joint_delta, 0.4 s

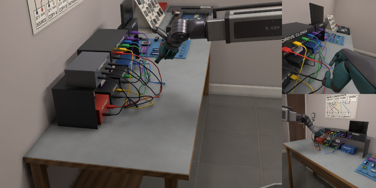R joints -11 84 45 -40 -61 113, 693 16 168, 48 13 -87, 20 -98 -4, 5, tips 18 31 104, 18 65 105, 6 36 87, -8 32 78, -18 32 70. Torso joints 697. Base. Camera 124 1388 777, 38 -80 -46, -91 -41 -4

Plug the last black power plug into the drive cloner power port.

R500541501521447452517t499487503i499512500m500500500r500500500l500500500
